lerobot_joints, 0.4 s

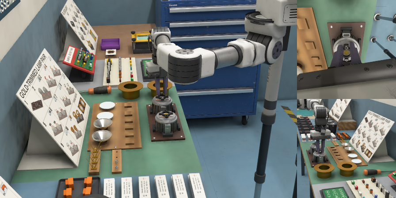R joints -37 93 91 130 88 87 167, 563 -174 88, 0 0 -100, -99 -16 0, 18. Torso joints 586. Base. Camera 766 1242 741, -10 -90 -43, -99 12 -2
{"j1.pos": -36.8, "j2.pos": 93.3, "j3.pos": 90.8, "j4.pos": 130.1, "j5.pos": 87.8, "j6.pos": 87.3, "j7.pos": 167.3, "grip.pos": 16, "t1.pos": 586.3, "forward.pos": 0.0, "left.pos": 0.0, "turn_left.pos": 0.0}

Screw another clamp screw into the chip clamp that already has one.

{"j1.pos": -36.8, "j2.pos": 93.1, "j3.pos": 90.6, "j4.pos": 130.1, "j5.pos": 87.8, "j6.pos": 87.4, "j7.pos": 154.6, "grip.pos": 21, "t1.pos": 585.8, "forward.pos": -0.2, "left.pos": 0.0, "turn_left.pos": 0.0}
